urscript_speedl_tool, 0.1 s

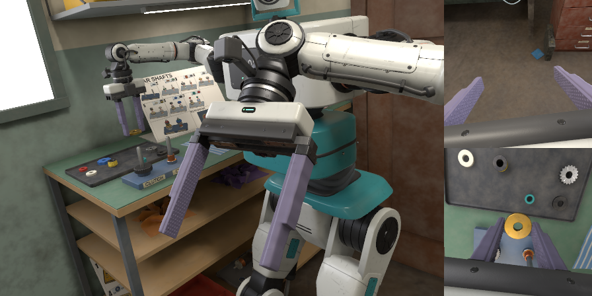R -344 289 1193, 0 100 1, 73 0 68, 48. L -37 218 343, -43 69 -58, -80 0 59, 128. Base. Camera 429, -4 31 95, 99 14 0

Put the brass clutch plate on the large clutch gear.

speedl(in_tool([-0.169, -0.103, 0.001, 0.00, 0.00, 0.00]), a=5) # right
rq_move(170) # right
speedl(in_tool([0.000, 0.000, 0.000, 0.00, 0.00, 0.00]), a=5) # left
rq_move(0) # left
set_base([0.000, 0.000, 0.00])
